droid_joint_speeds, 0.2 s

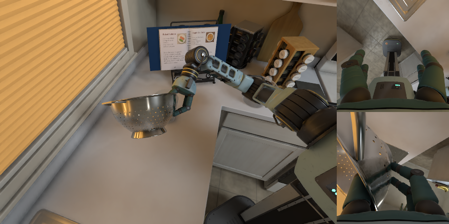R joints -44 41 76 116 -67 87 13, 324 -469 260, 66 50 -55, -74 57 -37, 0, tips 18 -13 128, 19 0 128, -19 -1 128, -19 -14 128. L joints 147 3 -115 67 -31 98 -34, 412 -18 453, 0 0 -100, 0 -100 0, 112, tips 19 66 131, 19 -66 131, -19 -66 131, -19 66 131. Torso joints 810. Camera 532 -136 723, -32 -57 -76, -89 46 3

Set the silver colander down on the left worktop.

[-0.03, 0.41, -0.31, 0.04, -0.38, -0.15, -0.24, 1.00, 0.000, 0.000, 0.000, 0.000, 0.000, 0.000, 0.000, 0.000, 0.000, 0.000, 0.000, 0.000, 0.00, 0.00, 0.00, 0.00, 0.00, 0.00, 0.00, 0.00, 0.000, 0.000, 0.000, 0.000, 0.000, 0.000, 0.000, 0.000, 0.000, 0.000, 0.000, 0.000, 0.000]
